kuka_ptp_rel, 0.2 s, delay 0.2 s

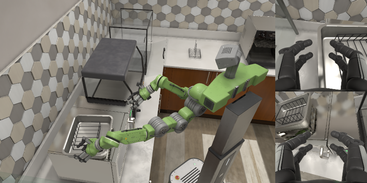R joints -67 49 46 32 25 -88 135, 383 502 1312, 33 74 -59, 78 -56 -27, 46, tips 18 -31 146, 18 31 147, -18 31 147, -18 -31 147. L joints 88 63 37 16 60 -89 81, 238 944 1291, 55 57 -61, 75 -66 5, 41, tips 19 28 146, 18 -29 146, -18 -29 146, -18 28 147. Torso joints 774. Camera -509 1090 2323, 62 -45 -65, -59 -81 0

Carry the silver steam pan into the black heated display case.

R: PTP_REL {A1 -0.01, A2 -0.10, A3 0.11, A4 0.07, A5 0.02, A6 -0.07, A7 0.03}
R: GRIP(45.9)
L: PTP_REL {A1 -0.45, A2 0.16, A3 -2.11, A4 0.13, A5 -0.78, A6 2.24, A7 -1.53}
L: GRIP(26.9)
L: SET_thumb({thumb_x 0.0, thumb_y -2.9, thumb_z 0.0})
L: SET_index({index_x 0.0, index_y 1.7, index_z 0.0})
L: SET_middle({middle_x 0.0, middle_y 2.2, middle_z 0.0})
L: SET_ring({ring_x 0.0, ring_y -3.4, ring_z 0.0})
